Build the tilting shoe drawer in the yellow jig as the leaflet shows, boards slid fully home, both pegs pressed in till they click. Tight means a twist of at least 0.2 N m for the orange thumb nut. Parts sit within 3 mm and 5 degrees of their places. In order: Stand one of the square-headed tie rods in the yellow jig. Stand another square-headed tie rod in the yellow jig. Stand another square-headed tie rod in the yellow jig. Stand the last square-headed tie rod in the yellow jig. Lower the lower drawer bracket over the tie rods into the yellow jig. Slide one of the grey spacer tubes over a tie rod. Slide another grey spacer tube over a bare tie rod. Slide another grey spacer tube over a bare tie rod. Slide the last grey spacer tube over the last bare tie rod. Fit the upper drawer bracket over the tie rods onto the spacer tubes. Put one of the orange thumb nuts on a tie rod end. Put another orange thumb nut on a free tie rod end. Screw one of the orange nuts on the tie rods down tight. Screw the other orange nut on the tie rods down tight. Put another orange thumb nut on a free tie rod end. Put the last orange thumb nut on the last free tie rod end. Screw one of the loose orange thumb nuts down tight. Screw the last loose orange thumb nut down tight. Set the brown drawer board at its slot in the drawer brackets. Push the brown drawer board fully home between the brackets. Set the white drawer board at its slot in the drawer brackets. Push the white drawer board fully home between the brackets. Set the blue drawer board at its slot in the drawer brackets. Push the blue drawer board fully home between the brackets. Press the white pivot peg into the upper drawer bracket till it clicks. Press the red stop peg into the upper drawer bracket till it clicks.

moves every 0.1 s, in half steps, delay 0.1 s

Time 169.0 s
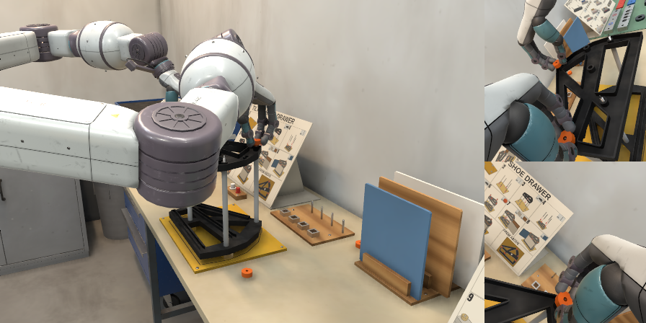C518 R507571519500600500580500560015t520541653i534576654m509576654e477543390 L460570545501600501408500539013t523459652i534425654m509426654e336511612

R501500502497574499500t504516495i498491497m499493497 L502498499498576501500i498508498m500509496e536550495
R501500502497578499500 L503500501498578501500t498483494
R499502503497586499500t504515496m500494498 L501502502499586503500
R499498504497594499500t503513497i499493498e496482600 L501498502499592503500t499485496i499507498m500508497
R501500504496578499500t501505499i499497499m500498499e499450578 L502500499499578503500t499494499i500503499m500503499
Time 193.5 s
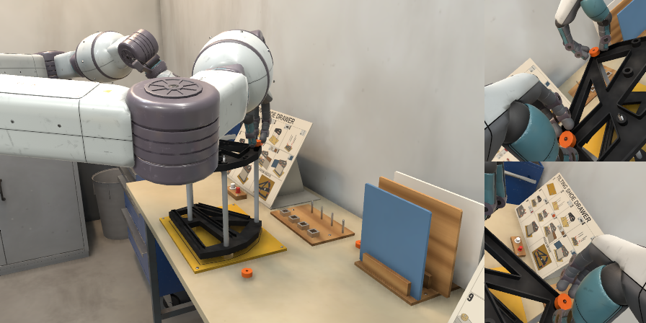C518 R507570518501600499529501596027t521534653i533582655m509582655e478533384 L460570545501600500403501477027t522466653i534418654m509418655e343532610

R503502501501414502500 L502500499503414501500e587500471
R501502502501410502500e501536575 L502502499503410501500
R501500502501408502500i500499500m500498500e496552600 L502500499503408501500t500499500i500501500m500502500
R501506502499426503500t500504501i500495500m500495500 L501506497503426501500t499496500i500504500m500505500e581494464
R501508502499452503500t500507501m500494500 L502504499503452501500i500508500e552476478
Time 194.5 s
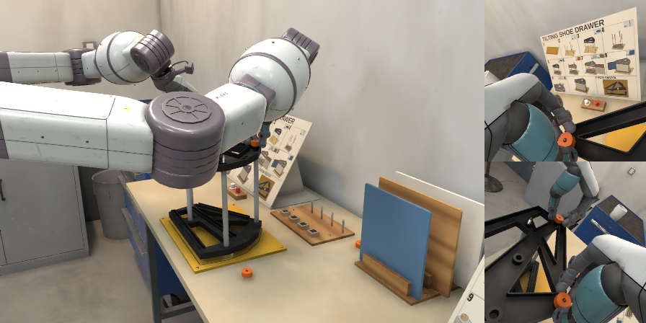C518 R508571519501600500437500578018t521538654i533577655m509575655e477542406 L461570544501600500464501407018t521464653i534425655m509425655e370530600

R500500500t502523492i499489497m499491496 Lt504468488i498515495m499514493
R498498501500506500500t503523492i499488496m500491496 L500498500500506500500m499515493e493484504
R498498501500516500500i498487496 L498498501500516500500t503470488i497516494e482466510
R497498499500538500500t503525491i497486496m500491496 L498498501500538500500e460462521
R497500499500566500500t504527490i497486495m500490495 L497498499500566500500
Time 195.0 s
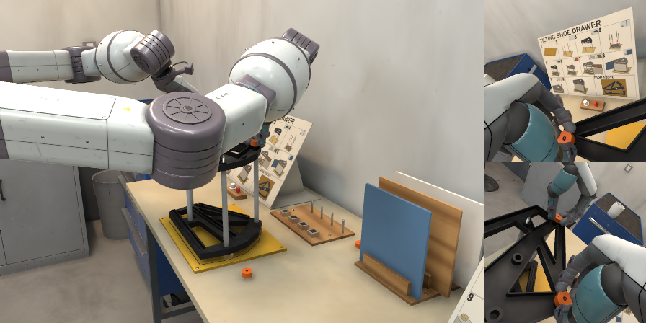C518 R508571519500600499441501580014t521541653i534577654m509574654e477542405 L461571545501600500460501408013t522459652i534426654m508425654e369527601

R497498499500588500500t505529489i497485495m499489495 L497498499498588501500
R496498501501594497500t507531487i497484494m499487494 L496498501497594499500
R496500501501592497500e494508441 L497498503497592499500
R496500501501590497500 L497498503497590499500
R498498501502590499500 L499498503497590499500
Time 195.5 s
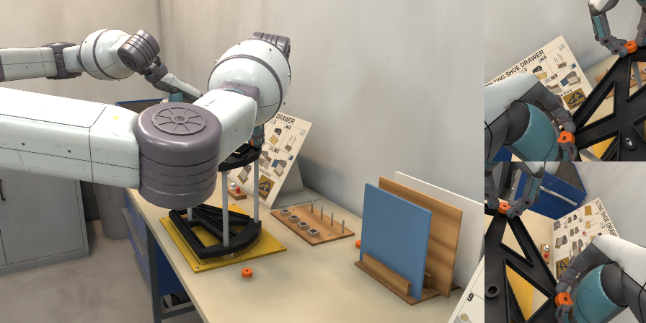C518 R507571518500600498505502600013t519542652i534576654m508574654e477543389 L460571544500600501411500454012t523459652i534426654m508425654e350525609

R501498502501588497500 L501498502497590499500
R501498502501588497500 L501498502497588499500e459502509
R499498503499586498500 L501498504496584499500
R499498503499584498500 L501498504496582499500t501471488
R501498504499582498500 L501498502496584499500
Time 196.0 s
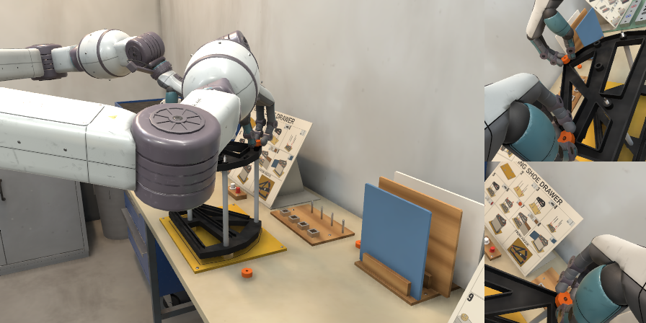C518 R507571519499600500572500569013t519542652i534576654m508574654e477543388 L460571545500600502404500527012t523459652i534426654m508425654e337526612

R501498504497584499500 L501498502498584501500
R501498504497584499500t509531488i497484494 L501498502498584501500e548548485
R501498502497594497500 L501498502501592502500e572572475
R501498504497604499500t508528490i497486495m500488495e496488608 L501500502501602502500t500474490i497514495m500514494
R499496504497590499500t503513496i499494498m500495498e499456590 L501500502501588502500t500488497i499506498m500506498
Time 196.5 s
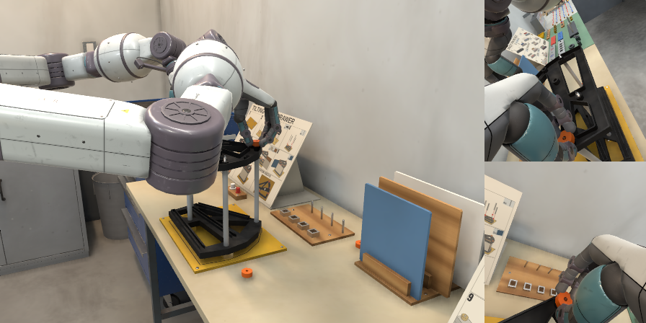C518 R507571519499600501599501512013t519542652i534576654m508574653e477543405 L460571545501600501439500580012t523458652i534426654m508425654e346536609

R501496504496560499500t501500500i500501500m500501500e502426554 L502496499501560502500t500501500i500499500m500500501
R499494498496522499500t501500500e505426515 L499496498501522502500m500499500e526508490
R499492496497492499500t502500500i500502500e507448487 L497494497501492502500
R499492498500456500500t502500499m500500499e508472451 L497494499503454501500t499500499i500500499m500499499
R500494500500424500500t501499499i500502500m500501499e508486420 L497494499502422499500t499501500i500498500m500498500e429478528
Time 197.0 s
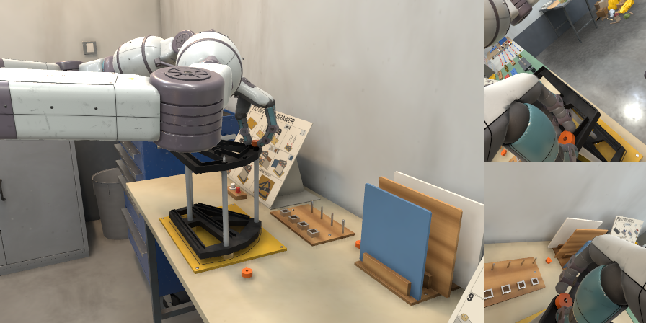C518 R507571519500600499593500464017t517539653i534577654m508577654e477531415 L461571546501600500484500599017t523461653i535424654m508424654e357540605

R501496496500406500500t501495500i500505501m500505500 L497496499500404500500t500504500i500494500m500495500e415468531
R498498494500406500500t502495500m500506500 L497498497499404498500t500504500i499493500m500495500
R501496496503410501500t502496501m501505501 L499496498499410498500i499495500m501495499
R502502499503412503500t502499501m501501501e496512421 L499500498499414498500i499499500m501499500
R504502499503414501500 L502502499499414498500t499500501e475504506
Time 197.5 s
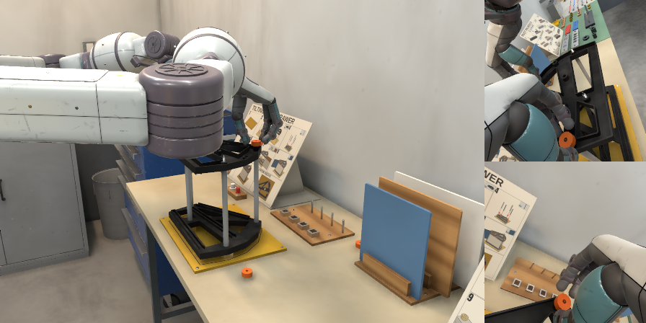C518 R507570519501600498594500534028t520534653i534582655m508583654e479529395 L460570545500600501423499564028t522466653i534417654m508418654e341534610

R502500499503414501500 L501500497501414497500e497538497
R501502497501414502500 L499502498501414497500e517566488
R503500497501416504500 L501500497501416497500e539582477
R504502499503420503500t500502500i500497500m500498500 L502502499501418497500t500498500m500501500e554576471
R504502501503436503500t500506500i500494500m500495500 L504502499502434499500t500495500i500503501m500505500
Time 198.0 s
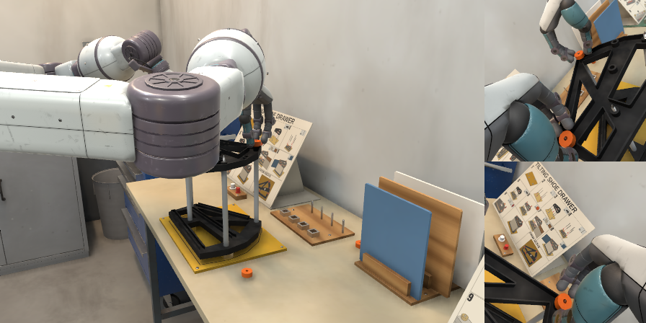C518 R507570519501600498547501588028t521534653i534582655m509582655e478531384 L460570545500600500400500496027t521466654i533418654m509418654e342544609

R502506499503456501500i500494500m500495500 L502506499502456499500t500494500i500507501
R500502500501486502500t500505500i500493500m500494500 L500502500504488499500t500495500i500510500m500505500
R498502501500516500500t500500499m500494500 L497502499502514499500t500500499i500506500m500505500
R498500501500546500500t501511497i499494498m500495498e498502494 L498500501502546499500t501495499i500503499m500502500e466484513
R498502501500570500500t502524492i498490496m499491495 L499502503500570500500t502482495i499509497m499507497
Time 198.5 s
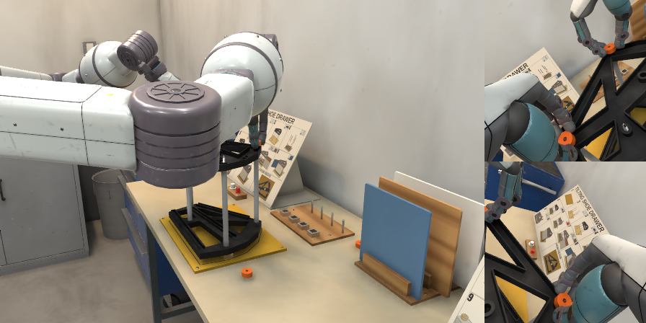C518 R507571519500600499521501598018t521538654i534575656m509576655e478534384 L460570545501600500405501469018t521462654i534424656m509423655e348550606

R498500501500584500500t505535487i497485494m499487493 L499500503500584500500t503470489i498514494m499511494e455480516
R499500503499588498500i497485494 L499500503498588501500t502467487i497517493m499514493
R501498502499590498500t508532487i497484494m499485493 L501500502498592501500
R501498502499592498500 L501500502497592499500i496518494
R501498502499594498500t510532487e506484573 L501500502497592499500
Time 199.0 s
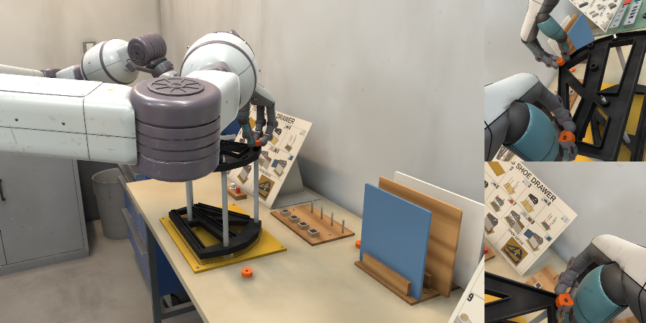C518 R507571519499600500578501563013t517541652i534573654m509575654e478533387 L460571545500600502407500536012t523457653i534424655m508425654e340547609

R501498502497596499500 L501500502498594501500t500469487
R503498503497600499500 L502500499499600503500
R503498503497604499500e495478611 L503500501501604502500e585504471
R503498503496588499500t511531488i496486494e495452592 L502500499501586502500t499470488i498520493
R502498499496560499500e495444564 L499500498501558502500
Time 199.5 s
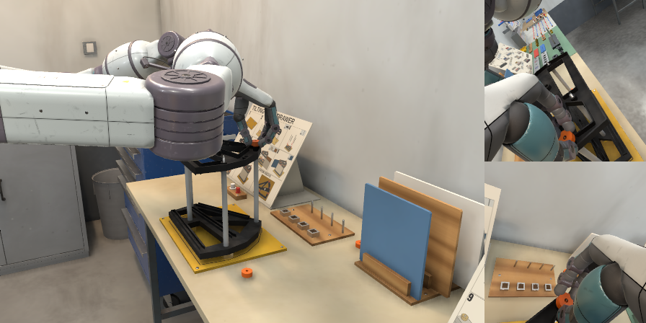C518 R507571519500600501599501484012t516541652i535572654m509576654e478531408 L461571546501600500463500593012t525457653i533423655m507426654e353550604

R499496498497530499500t516530489i497488496 L497500499503530501500
R499496498497512499500 Lt497470487
Rt517531489 L497500497503504501500
Rt516529489i496488495
Rt516528490m499485494 Lt497470488i496517493
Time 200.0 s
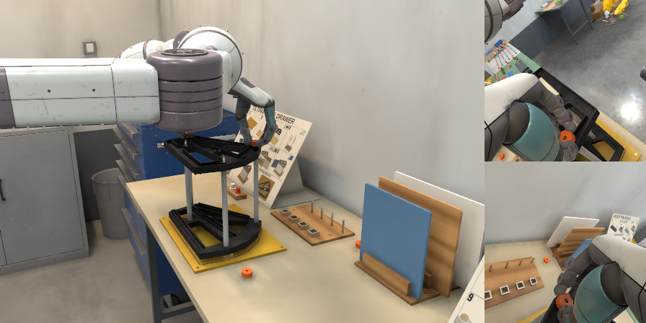C518 R507571519501600500591499458012t516541652i535572654m509576654e477524416 L461571546501600500490500599012t524458653i535425655m508426653e360550602

R500500500500500500500 L500500500500500500500
Rt517528490i497488495
hold
hold
R500500500500500500500 L500500500500500500500t496471488
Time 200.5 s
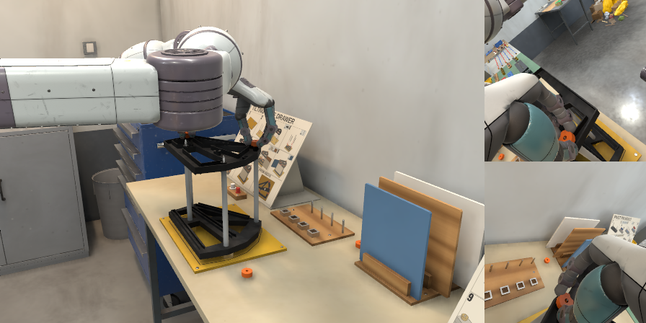C518 R507571519501600500591499459013t516541652i534572654m508576655e477524416 L461571546501600500490500599012t524458653i535425655m508426653e360550602

hold
Rt517528490i497487495m499485493
hold
Rt515524492i497489496m500487494 Lt496475490i496515494m500510495
Rt504510497i499495498m500495498 Lt498489497i498506498m500504498
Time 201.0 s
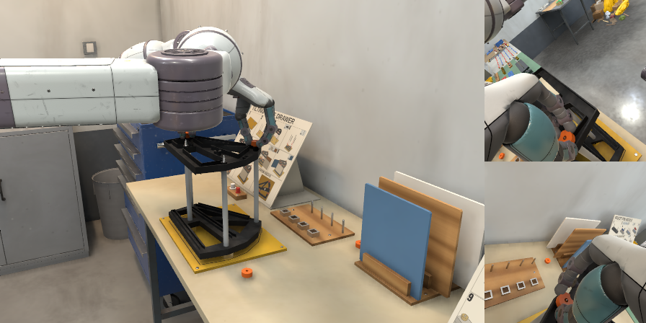C518 R507571519501600500592499460013t521541653i534574655m508575654e478524416 L461571546501600500489500599012t523458653i535425655m507426654e360550602

Rt496500500i500499500m500501501 Lt501500500i501500500m501500500
Rt496500500i500499500m500502501 Lt500501500i501500500m500499500
Rt498500500i499500500m500502500 Li500499500
Rt499500499i500501499 Lt499500500m500499500
Rt500498499i500502499m500502499 Lt499501500i500498500m500498500
Rt501494500i500507500m500506500 Lt499506499i500494499m500493500
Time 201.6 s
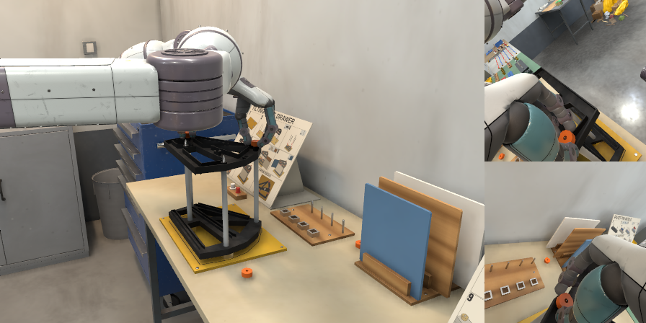C518 R507571519501600500591499459017t517539653i534575655m508578655e477524416 L461571546501600500490500599016t524460653i535423655m507424654e360550602

Rt502493500i499509500m501508500 Lt498508499i499493499m501491500
Rt503496500i499506500m501504500 Lt498506500i499496500m502491501
Rt503499500i500502500m501500500 Lt498502501m502498501
Rm500498500 Lm501502501
Lm500503500
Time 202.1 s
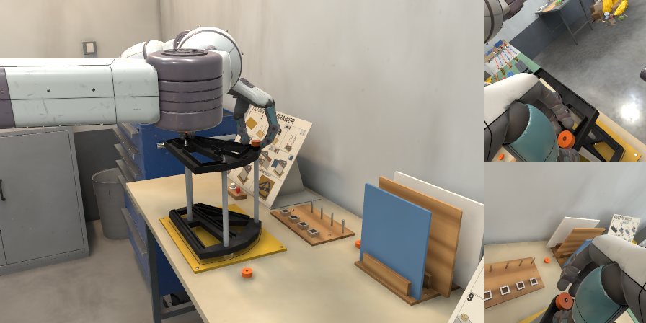C518 R507571519501600500591499459031t520533653i534583654m509584655e477524416 L461571546501600500490500599032t522468653i534416655m509414654e360550601

hold
hold
R502494499499492503500t500501501i500499500m500499500e501478491 L499496498502488499500t500499500i499501500m500501500
R502490499499478503500t501505500i499498500m500497499e503460476 L499492498502472499500
R501490497501446502500t500500501i500499500m500499500e505462444 L497492499500440500500i500501500
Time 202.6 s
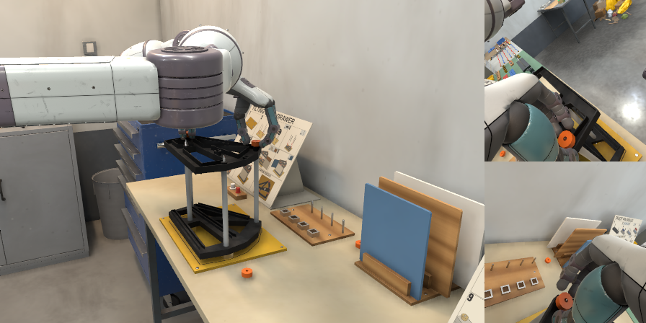C518 R507571519500600499593500462029t521533653i534583654m509583655e478523416 L461571546501600501485499599029t522467654i534417655m509418655e360550602

R499496496501414502500t500499500e507496408 L496496499500412500500
R500498494503400501500t500499500 L495498497499400498500
R501498496503402501500 L497498497499404498500
R501498497503406501500e497514411 L499500496499408498500
R502502499503406501500 L501502497499408498500e471518503
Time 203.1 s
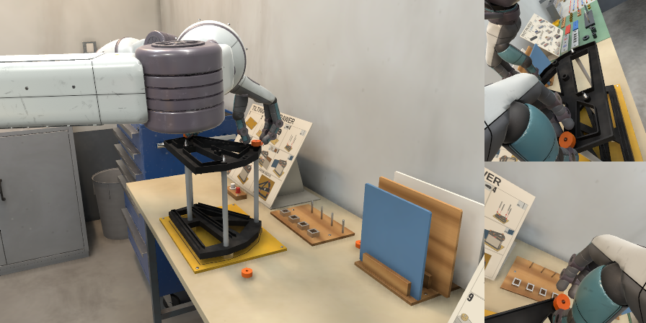C518 R507569519500600498594501533027t521534653i534582654m509582654e479520397 L460569545500600501423499563028t522466654i534418655m509418655e344547608

R502502499503408501500 L501502497499408498500e498556486
R503502497505410503500 L499504498499410498500e518570478
R503500497505414503500 L502500499501414497500
R503502497503418503500 L502500499504418499500t500499500i500501500m500501500
R503500501503432501500t500504500i500497500m500496500 L501500497502432499500t500495500i500504500m500504500
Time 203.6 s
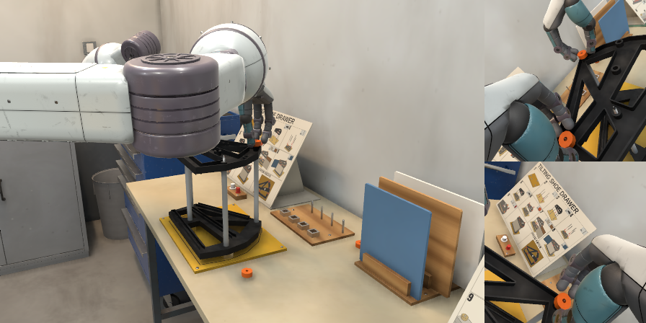C518 R507570518500600498545501589027t521534653i534582654m509582654e478524383 L460570545501600499400501492028t522466654i534418655m509418655e344556605

R503504501503452501500t500505500i500493500m500495500 L499504498502450499500t500494500i500505500m500505500
Rt500505500i500496500m500495500e501506502 L500506500503478501500t500494500i500506500m500505500
R500502500501506502500t500504500i500495500m500495500 L500504500503506501500t500495500i500506500m500500499
R498500501500536500500t500501500i499500500m500499500e499496496 L499500503503536501500t500499499i500501499m500501499
R498500501500562500500t501513496i499494498m500495497 L499500503500562500500t501486496i499505498m500507498e452474521
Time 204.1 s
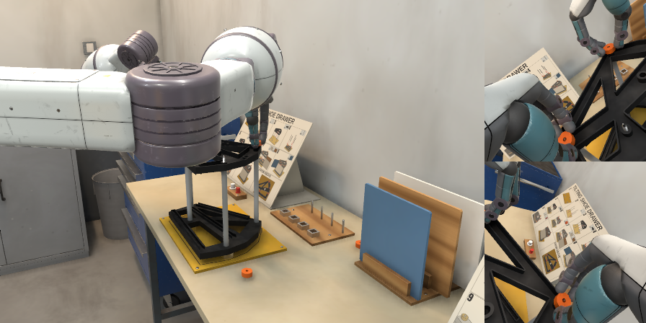C518 R508571518500600499523501597017t521539654i534577655m509576655e478527383 L460570545501600500405501470017t522461654i534425655m509422654e350558603

R499500503500578500500t503525491i498488496m499489495 L499500503500578500500t502475490i498511495m499513495
R499500503499586498500t505532487i498485494m499485493 L499500503498586501500t503467486i497516494m499516493
R501500502499590498500t506524492i498489496m499489495 L500500500497590499500t500469487e482492508
R503500501499594498500t510526491i497490496m499487494 L502500499496594499500t497471488i497518494m500513494
R503498501497596499500t514529489i497489496m499485493 L500500500498594501500t494471488
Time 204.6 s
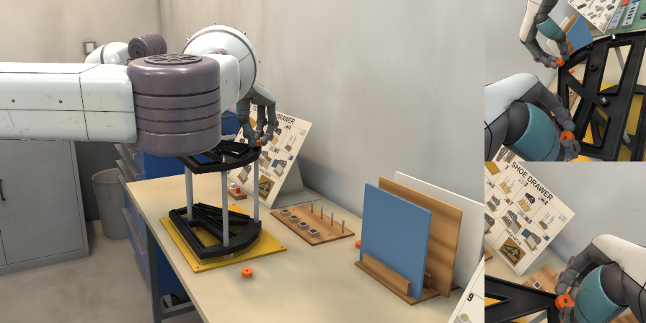C518 R507571518499600500580501560012t514541652i535574653m509575654e478525386 L460571545501600501407500537011t529457652i534425654m508425653e342554607

R501498504497596499500t515530488i497487495e504484587 L501500502498596501500t492472489
R501498504497602499500t517530488 L501500502498602501500
R503500503497608499500i497489496e496476614 L500500500499610503500t487473489m500510496
R503500501496598499500t520530489i497491497m499484493e491456605 L499500498501598502500t485474488i497518493e581492472
R504498501496568499500e490444576 L499498498501568502500e559482481
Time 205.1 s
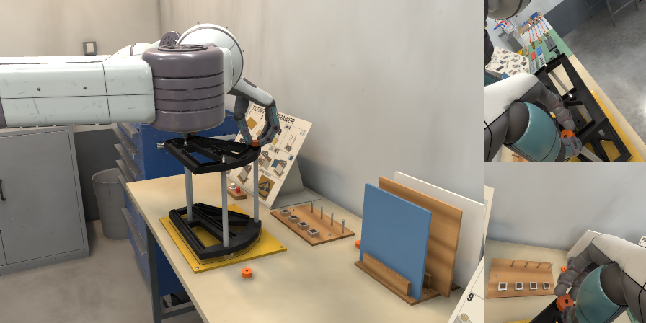C518 R507570519499600501598501479010t509543651i534570653m509577654e479522406 L461571546501600500467501595010t531455652i534423655m507427653e353555603

R501498497496538499500t524529489m499481492e493460544 L499500498503536501500
R499498498497516499500t524529489i497489495m499485493
Lt488472488i497516494
Rt524528489i496486495m499488494 L497498499501502502500
R501500504500502500500
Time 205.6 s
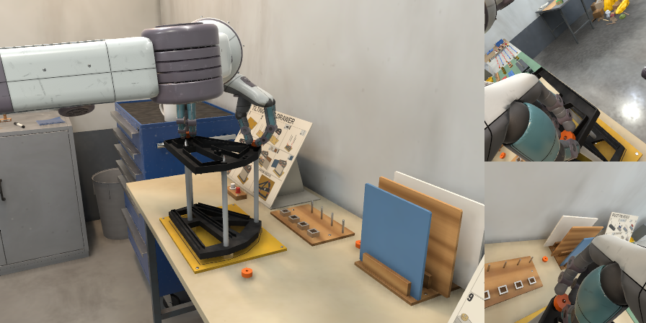C518 R507570519500600499590500457008t511544651i535573653m508572653e477514416 L461571546501600500489500599010t528457652i534424654m507428653e361553600

Rt525528488i496485494 Lt487471487
hold
Rt506524491i498487496m500487495 L497498497
R501502502500500500500 L501500502500500500500t487471487
hold
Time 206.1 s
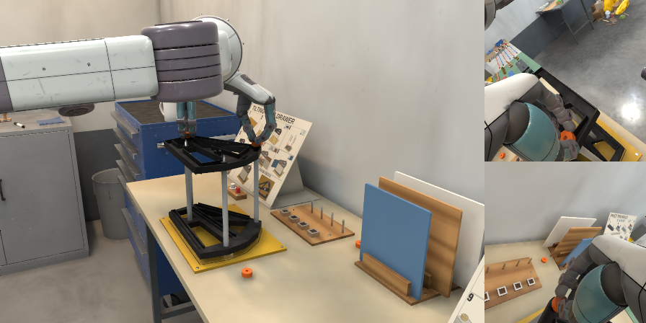C518 R507569519500600499590500456000t520549650i533570653m508570653e477514416 L461571546501600500489500599011t527457652i534424654m507428653e361553600

R501502502 L500500500
Lt487472488m501509496
hold
R500500500500500500500 L500500500500500500500
hold
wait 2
